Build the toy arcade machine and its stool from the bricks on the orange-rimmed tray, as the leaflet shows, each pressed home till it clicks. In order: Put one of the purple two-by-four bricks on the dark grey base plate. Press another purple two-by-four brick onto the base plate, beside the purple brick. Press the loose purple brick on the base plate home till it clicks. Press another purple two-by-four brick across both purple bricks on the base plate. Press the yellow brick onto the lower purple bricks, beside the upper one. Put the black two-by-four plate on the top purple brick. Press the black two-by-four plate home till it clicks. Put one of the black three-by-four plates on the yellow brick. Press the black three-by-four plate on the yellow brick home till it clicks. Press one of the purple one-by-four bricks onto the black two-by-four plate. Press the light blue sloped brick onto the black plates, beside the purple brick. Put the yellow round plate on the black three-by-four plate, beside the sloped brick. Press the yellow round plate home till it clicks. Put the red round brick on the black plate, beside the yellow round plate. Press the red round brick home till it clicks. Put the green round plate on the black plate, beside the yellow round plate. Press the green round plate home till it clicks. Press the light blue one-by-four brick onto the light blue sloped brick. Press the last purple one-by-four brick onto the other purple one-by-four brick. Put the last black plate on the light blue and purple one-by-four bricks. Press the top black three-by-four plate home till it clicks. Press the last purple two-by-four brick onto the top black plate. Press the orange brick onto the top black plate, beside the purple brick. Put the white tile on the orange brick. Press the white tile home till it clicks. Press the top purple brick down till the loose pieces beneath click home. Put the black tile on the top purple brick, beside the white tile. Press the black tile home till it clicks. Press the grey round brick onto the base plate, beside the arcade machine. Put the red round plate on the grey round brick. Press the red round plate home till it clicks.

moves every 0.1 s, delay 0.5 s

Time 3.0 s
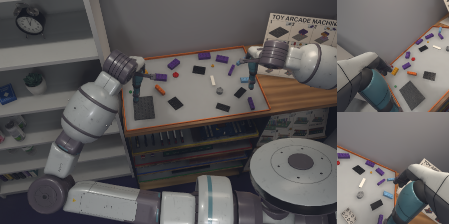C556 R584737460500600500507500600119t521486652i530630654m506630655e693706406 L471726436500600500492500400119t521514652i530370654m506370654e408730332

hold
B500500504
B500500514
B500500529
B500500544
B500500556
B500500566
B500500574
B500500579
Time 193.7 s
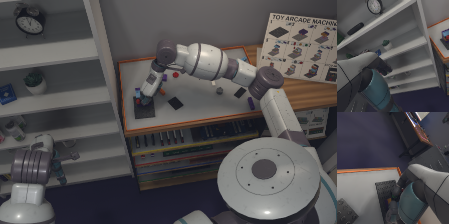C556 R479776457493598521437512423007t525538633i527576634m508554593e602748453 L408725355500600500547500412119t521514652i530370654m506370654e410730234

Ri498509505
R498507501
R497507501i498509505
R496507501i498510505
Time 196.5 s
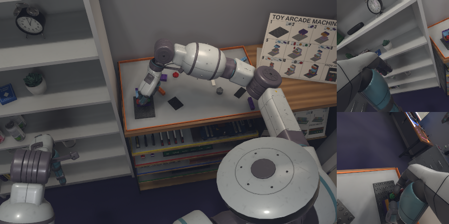C556 R477775457494598521437512423011t525538633i525585639m508554593e600748453 L407726355500600500547500412119t521514652i530370654m506370654e410730234

R500482500t500501499i501497499m500500497
R500483500t500501500i500499500m500500501
R500487500t500501500i500499500m500500501
R500492500t500502499i500497499m500500498
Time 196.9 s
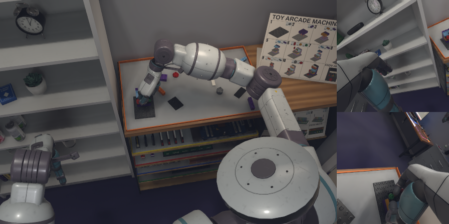C556 R477775457494598521437512423008t525538633i526579636m508554593e600747453 L407726355500600500547500412119t521514652i530370654m506370654e410730234

Rt500499500i499500500m500500501
Rt500500501i500501501m500500501
Rm500500502
Ri500501500
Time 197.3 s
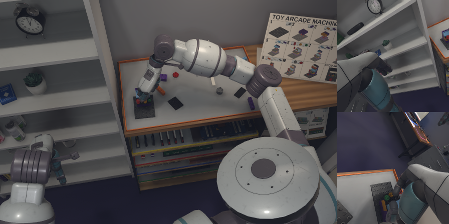C556 R477768457494598521437512423006t524539633i527576635m509554592e599744453 L407726355500600500547500412119t521514652i530370654m506370654e410730234

Rt500501500
R501500498499503500500
R503500495498507500500
R505500492497512499500e512496502
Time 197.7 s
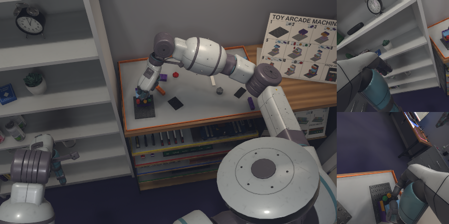C556 R477767457494598521437512423006t524539633i526577636m509554593e599744453 L407726355500600500547500412119t521514652i530370654m506370654e410730234

R507499490496515499500
R508499488495518499500
R508499488495519499500
R507500488495520500500
R507500490495520500500
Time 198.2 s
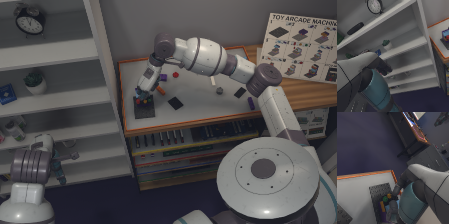C556 R478767455495598520433511427005t525540633i527577635m509554593e601743454 L407726355500600500547500412119t521514652i530370654m506370654e410730234

R506500493494520501500
R504500495494520501500e516498500
R502500498494520501500e514497500
R500499501495520501500
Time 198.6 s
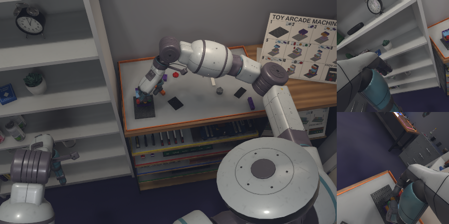C556 R481767450501599514417509445005t524540633i527577635m509554593e608743454 L408726355500600500547500412119t521514652i530370654m506370654e410730234

R498500505495520502500
R496499509495520503500
R495500511495520503500
R494500513496519503500
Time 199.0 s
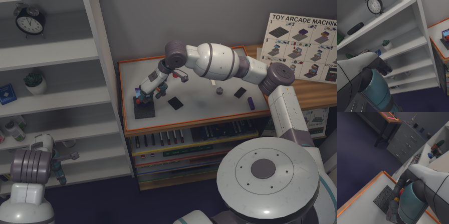C556 R483767447503600505404505471005t525540633i527577635m509554593e614742454 L408726355500600500547500412119t521514652i530370654m506370654e410730234

R493501513497519503500e504497500
R493500513497518503500e504497500
R494500511497515503500e503498500
R496500510498512503500
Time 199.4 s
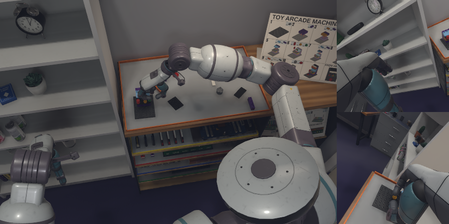C556 R482767449501600497400501498005t524540633i527577635m509554593e617743454 L407726355500600500547500412119t521514652i530370654m506370654e410730234

R497500507499509502500
R498499505500506501500
R499500502500503501500
hold
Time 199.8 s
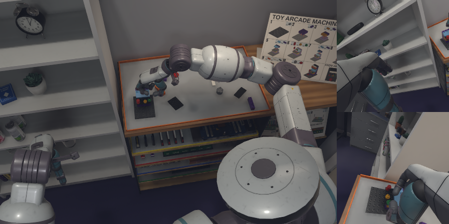C556 R479767454496600492403498524005t525540633i527577635m509554593e618742454 L407726355500600500547500412119t521514652i530370654m506370654e410730234

hold
hold
R499507497
R498514494500501499500
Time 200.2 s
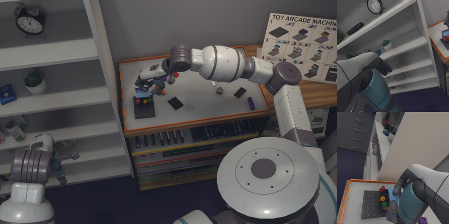C556 R478766457493599491406496535005t524540633i527577635m509554593e619742454 L407726355500600500547500412119t521514652i530370654m506370654e410730234

R498520494
R498521496500501500500
R499520498
R500516500
